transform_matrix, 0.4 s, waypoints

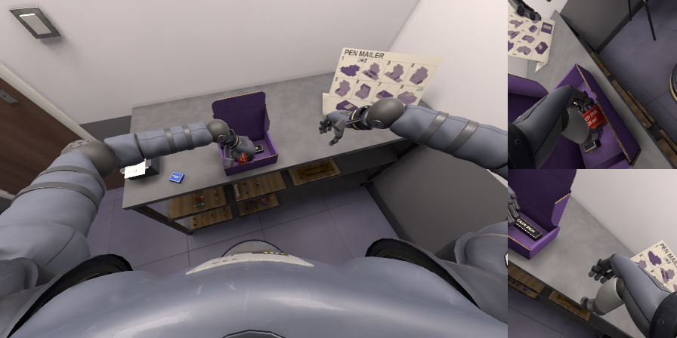R 520 -300 973, 0 0 -100, 97 26 0, 44, tips 15 17 124, 21 76 126, 4 77 126, -13 77 122, -27 79 110. L 514 23 851, 10 19 -98, -22 96 16, 36, tips 15 -20 124, 22 -71 126, 4 -71 125, -13 -70 122, -27 -68 109. Base. Head -3 60. Camera 116 -4 1461, 49 -3 -87, -5 -100 0
right matrix: -0.260 0.966 0.003 0.520 0.966 0.260 -0.002 -0.300 -0.003 0.003 -1.000 0.973; gripper: 0.044; thumb: 0.015 0.017 0.124; index: 0.021 0.076 0.126; middle: 0.004 0.077 0.126; ring: -0.013 0.077 0.122; little: -0.027 0.079 0.110
left matrix: -0.971 -0.218 0.100 0.514 -0.197 0.963 0.185 0.023 -0.136 0.160 -0.978 0.851; gripper: 0.036; thumb: 0.015 -0.020 0.124; index: 0.022 -0.071 0.126; middle: 0.004 -0.071 0.125; ring: -0.013 -0.070 0.122; little: -0.027 -0.068 0.109
base: 0.000 0.000 0.000
head: -0.052 1.053

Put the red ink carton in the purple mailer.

right matrix: -0.260 0.966 0.003 0.520 0.966 0.260 -0.003 -0.299 -0.003 0.002 -1.000 0.973; ring: -0.013 0.076 0.122
left matrix: -0.970 -0.219 0.101 0.513 -0.198 0.963 0.184 0.023 -0.138 0.159 -0.978 0.827; gripper: 0.021; thumb: 0.014 -0.031 0.122; index: 0.022 -0.066 0.124; middle: 0.004 -0.067 0.124; ring: -0.013 -0.068 0.121
head: -0.053 1.052
